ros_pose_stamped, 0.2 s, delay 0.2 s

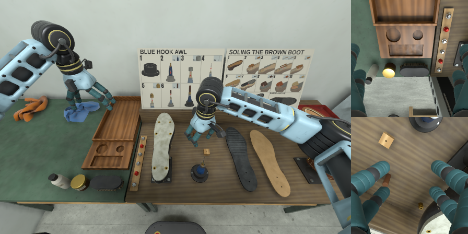R 435 -88 172, 0 0 -100, -58 81 0, 47, tips 19 -30 131, 19 33 132, -19 34 132, -19 -34 132. L 497 313 286, 0 0 -100, 0 -100 0, 112, tips 19 66 131, 19 -66 131, -19 -66 131, -19 66 131. Base. Camera 133 3 625, 67 1 -74, 2 -100 0
right_pose: {position: {x: 0.4354, y: -0.0878, z: 0.1715}, orientation: {x: 0.307, y: -0.952, z: 0.001, w: 0.000}}
right_gripper: {position: 0.0471}
right_thumb: {thumb_x: 0.0185, thumb_y: -0.0304, thumb_z: 0.1314}
right_index: {index_x: 0.0186, index_y: 0.0329, index_z: 0.1317}
right_middle: {middle_x: -0.0186, middle_y: 0.0340, middle_z: 0.1317}
right_ring: {ring_x: -0.0186, ring_y: -0.0343, ring_z: 0.1317}
left_pose: {position: {x: 0.4974, y: 0.3133, z: 0.2863}, orientation: {x: 1.000, y: 0.000, z: -0.001, w: 0.000}}
left_gripper: {position: 0.1117}
left_thumb: {thumb_x: 0.0186, thumb_y: 0.0661, thumb_z: 0.1310}
left_index: {index_x: 0.0186, index_y: -0.0661, index_z: 0.1310}
left_middle: {middle_x: -0.0186, middle_y: -0.0661, middle_z: 0.1310}
left_ring: {ring_x: -0.0186, ring_y: 0.0662, ring_z: 0.1310}
base: {forward: 0.0000, left: 0.0000, turn_left: 0.000}

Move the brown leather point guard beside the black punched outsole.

right_pose: {position: {x: 0.5347, y: -0.0835, z: 0.1034}, orientation: {x: 0.241, y: -0.971, z: 0.002, w: -0.001}}
right_gripper: {position: 0.0271}
right_thumb: {thumb_x: 0.0185, thumb_y: -0.0211, thumb_z: 0.1313}
right_index: {index_x: 0.0186, index_y: 0.0215, index_z: 0.1314}
right_middle: {middle_x: -0.0186, middle_y: 0.0225, middle_z: 0.1307}
right_ring: {ring_x: -0.0186, ring_y: -0.0223, ring_z: 0.1307}
left_pose: {position: {x: 0.4975, y: 0.3133, z: 0.2862}, orientation: {x: 1.000, y: 0.000, z: -0.001, w: 0.000}}
